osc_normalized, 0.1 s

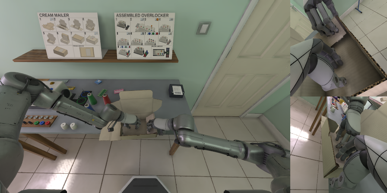R 426 -64 814, 7 13 -99, 39 91 15, 55, tips 13 17 134, 25 88 135, 7 90 135, -12 94 131. L 477 87 779, 10 -1 -100, -11 99 -2, 31, tips 15 -26 134, 25 -73 135, 6 -75 135, -12 -75 131. Base. Head 0 46. Camera 132 0 1447, 70 0 -72, 0 -100 0

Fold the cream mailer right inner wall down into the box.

[0.035, 0.000, -0.006, -0.006, 0.000, 0.111, 0.01, 0.000, 0.000, 0.000, 0.000, 0.000, 0.000, 0.000, 0.000, 0.000, 0.000, 0.000, 0.000, 0.000, 0.000, 0.000, 0.000, 0.000, 0.000, 0.40, 0.000, 0.000, 0.000, 0.000, 0.000, 0.000, 0.000, 0.000, 0.000, 0.000, 0.000, 0.000, 0.000, 0.000, 0.000, 0.000, 0.000]
